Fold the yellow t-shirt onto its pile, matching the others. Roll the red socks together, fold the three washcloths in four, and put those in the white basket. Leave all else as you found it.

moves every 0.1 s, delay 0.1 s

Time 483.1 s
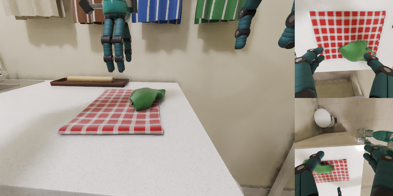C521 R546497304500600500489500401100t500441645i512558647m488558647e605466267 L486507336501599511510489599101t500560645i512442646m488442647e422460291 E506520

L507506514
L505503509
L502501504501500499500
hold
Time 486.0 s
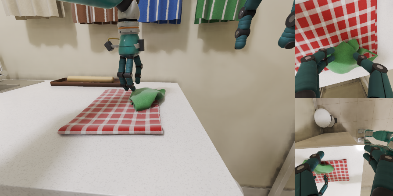C521 R546497304500600500489500401100t500441645i512558647m488558647e605466267 L490526354504599511534488593045t500532645i512469647m488469647e435470294 E506520

L500505500
L500505500499500500500
L500506501498500501500
L500506501
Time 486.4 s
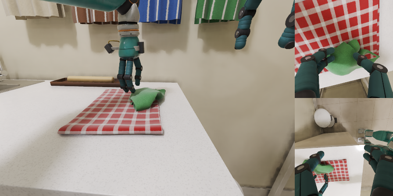C521 R546497304500600500489500401100t500441645i512558647m488558647e605466267 L490528354503599510534490594045t500532645i512469647m488469646e437471294 E506520

L500506500499501500500
L499506500499500500500
L500506500499500500500
L500505500499500501500
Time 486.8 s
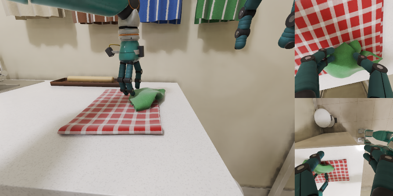C521 R546497304500600500489500401100t500441645i512558647m488558647e605466267 L490531354503600508534492594045t500532645i512469647m488469646e438472294 E506520

L499505501498500501500
L500505501
L500505500499500500500
L499504500
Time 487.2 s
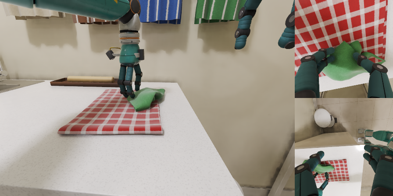C521 R546497304500600500489500401100t500441645i512558647m488558647e605466267 L490533354502600505534494594045t500532645i512469647m488469646e440474294 E506520

hold
hold
hold
L501501500
L501503500
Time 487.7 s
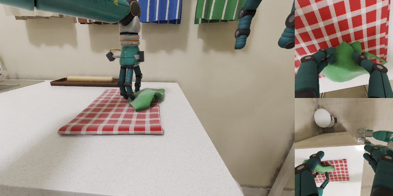C521 R546497304500600500489500401100t500441645i512558647m488558647e605466267 L490534354502600505534495594045t500532645i512469647m488469646e440474294 E506520

L500503500
L500503500499500501500
Lt500497500i500503500m500503500
Lt500494499i500505499m500504499
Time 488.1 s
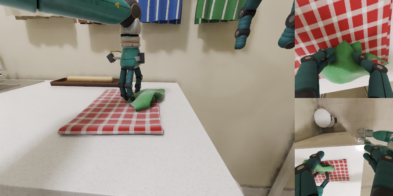C521 R546497304500600500489500401100t500441645i512558647m488558647e605466267 L490535354501600504534496594045t500531645i512469647m488470646e441474294 E506520

Lt500489497i500509498m500508498
Lt500484496i500512497m500512498
Li500511498m500511498
Lt500490498i500509499m500510499
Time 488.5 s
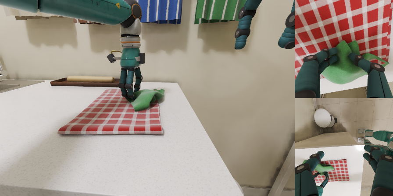C521 R546497304500600500489500401100t500441645i512558647m488558647e605466267 L490535354501600504534496594020t500517642i512480644m488480645e441474294 E506520

Lt500492499i500508499m500508499
Lt500493499i500507499m500507499
Lt500494499i500507499m500507499
Lt500494499i500506499m500507499
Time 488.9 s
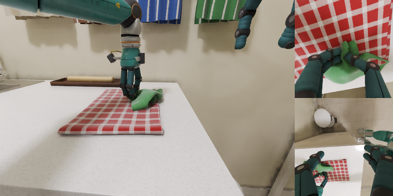C521 R546497304500600500489500401100t500441645i512558647m488558647e605466267 L490535354501600504534496594006t500510641i512488644m488487644e441474294 E506520

Li500505499m500506499
Lt500494498i500505499m500506499
Lt500493498i500506499m500507498
hold
Lt500492497i500506498m500507498
Li500507498m500508498
hold
Lt500491496m500508497
Li500508497m500508497
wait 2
L501497500
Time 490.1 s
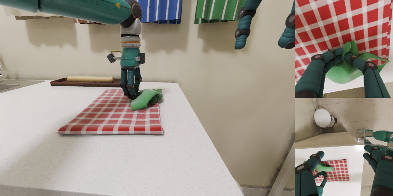C521 R546497304500600500489500401100t500441645i512558647m488558647e605466267 L490535354501600504534496594001t500509643i512491645m488490645e441474294 E506520

L501493500
L501487500
L501481499m500508497
L502476499501501499500
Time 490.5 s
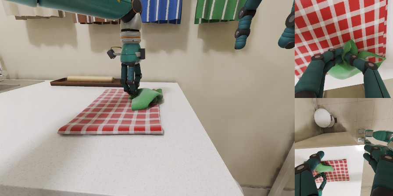C521 R546497304500600500489500401100t500441645i512558647m488558647e605466267 L490531354501600504534496594001t500509643i512491645m488490645e441473294 E506520

L502474498
L502473498
L503474498501499500500
L502475498502499499500
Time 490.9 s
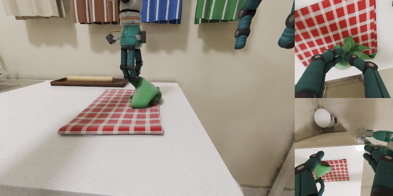C521 R546497304500600500489500401100t500441645i512558647m488558647e605466267 L491519353502600505535494594001t500509643i512491645m488490645e441467294 E506520

L502476497502499499500
L502476496503498499500
L502477496503498499500
L502477496503499499500
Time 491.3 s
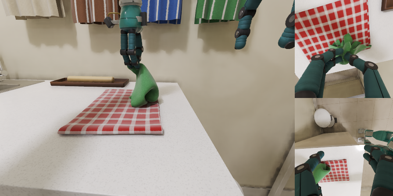C521 R546497304500600500489500401100t500441645i512558647m488558647e605466267 L492509352503599510532490594001t500509643i512491645m488491645e438461294 E506520

L502478495502499499500
L502479495502499499500
L502479495503498499500t500490496
L502480495503498499500
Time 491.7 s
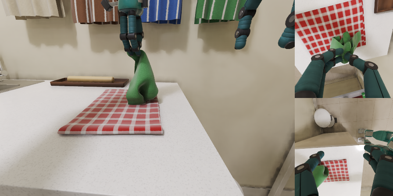C521 R546497304500600500489500401100t500441645i512558647m488558647e605466267 L493499350505599514530485594001t500509643i512491645m488491645e436456293 E506520

L502481495503499499500m500508497
L501485495502499499500i500508497
L501488495502499499500
L501491497
